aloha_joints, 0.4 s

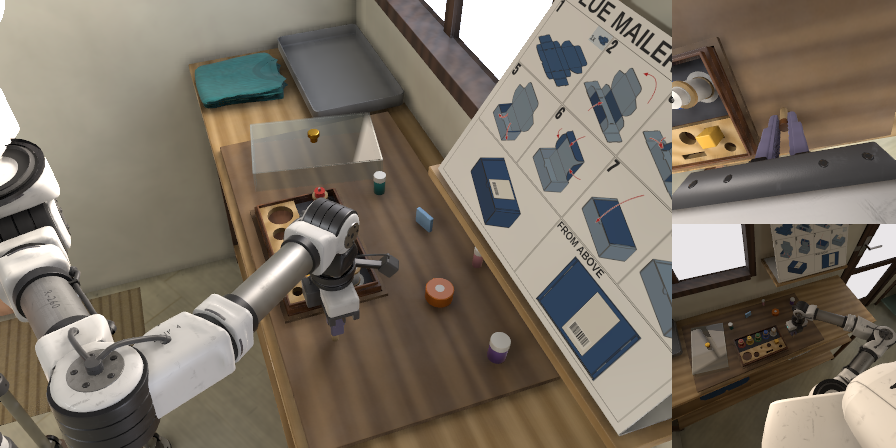R joints 59 99 -96 120 -85 80 41, 663 6 58, 0 0 -100, 32 -95 0, 12. Torso joints 603. Base. Camera 700 -580 877, -3 70 -71, 100 2 -3
[1.023, 1.728, -1.670, 2.088, -1.482, 1.404, 0.720, 0.11, 0.603, 0.000, 0.000, 0.000]

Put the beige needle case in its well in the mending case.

[1.005, 1.773, -1.600, 2.102, -1.411, 1.440, 0.754, 0.09, 0.603, 0.000, 0.000, 0.000]
